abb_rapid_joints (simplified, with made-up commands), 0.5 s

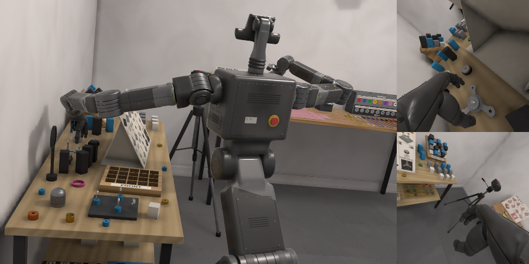R joints 94 77 -76 111 87 -70 16, 449 -333 312, 0 0 -100, 94 35 0, 45, tips 15 17 124, 24 77 125, 6 77 126, -10 41 66, -21 39 60. L joints 37 71 -41 61 108 -54 -54, 465 566 69, 0 0 -100, -90 44 0, 80, tips 15 1 124, 24 -94 126, 6 -94 125, -10 -40 66, -21 -39 59. Torso joints 333. Base. Camera -1403 863 690, 87 -41 -27, -39 -91 14
T_ROB_R: MoveAbsJ [93.8,76.8,-75.8,111.4,87.3,-69.8,15.9], v10, fine, tool0;
T_ROB_R: g_MoveTo 44.7;
T_ROB_R: Set_thumb [14.7,17.0,124.1];
T_ROB_R: Set_index [23.8,76.8,125.2];
T_ROB_R: Set_middle [5.8,76.6,125.5];
T_ROB_R: Set_ring [-9.7,40.5,66.2];
T_ROB_R: Set_little [-21.1,38.8,59.8];
T_ROB_L: MoveAbsJ [36.8,70.7,-41.1,61.3,107.6,-54.2,-53.8], v10, fine, tool0;
T_ROB_L: g_MoveTo 79.9;
T_ROB_L: Set_thumb [15.2,0.6,124.4];
T_ROB_L: Set_index [23.8,-94.4,125.6];
T_ROB_L: Set_middle [6.1,-94.3,125.3];
T_ROB_L: Set_ring [-9.9,-40.2,66.5];
T_ROB_L: Set_little [-21.1,-39.3,59.4];
Set_torso [332.8];
Set_base [0.0,0.0,0.0];

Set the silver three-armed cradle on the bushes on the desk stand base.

T_ROB_R: g_MoveTo 45.0;
T_ROB_R: Set_index [23.6,76.7,125.1];
T_ROB_R: Set_middle [5.9,76.6,125.6];
T_ROB_R: Set_ring [-9.8,40.6,66.2];
T_ROB_R: Set_little [-20.9,38.7,59.9];
T_ROB_L: MoveAbsJ [35.6,68.6,-40.9,58.9,107.7,-53.1,-56.6], v50, fine, tool0;
T_ROB_L: g_MoveTo 80.5;
T_ROB_L: Set_thumb [15.3,1.2,124.2];
T_ROB_L: Set_index [23.8,-94.8,125.5];
T_ROB_L: Set_middle [6.1,-94.1,125.3];
T_ROB_L: Set_ring [-9.5,-40.1,65.8];
T_ROB_L: Set_little [-20.9,-39.1,59.5];
